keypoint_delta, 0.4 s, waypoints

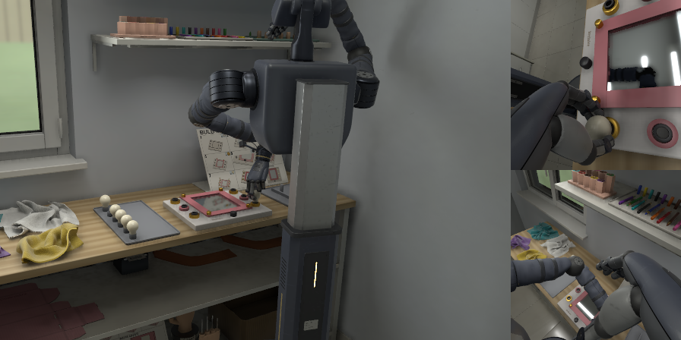R 101 45 1817, -26 87 -42, -85 0 52, 96, tips 15 -12 123, 21 106 124, 4 106 125, -13 107 122, -28 104 102. L 30 667 1922, 10 97 22, 41 -24 88, 28, tips 22 -25 124, 24 -67 125, 6 -69 125, -10 -42 56, -22 -41 51. Base. Camera 1503, 1 28 96, 100 -5 0

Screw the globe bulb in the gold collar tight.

R501500500t500500500 L500488497495498506499501494t501503500i500497500m500497500r501501500l501500500 B500500500
